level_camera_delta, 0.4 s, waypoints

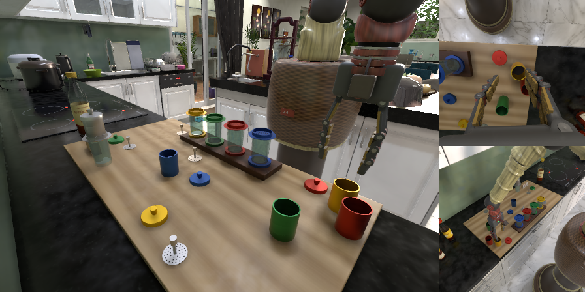R 258 204 386, 0 100 1, 76 1 -65, 65. Camera 341, 0 43 90, 100 -1 0

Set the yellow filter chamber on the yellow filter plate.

R514527484499499499500
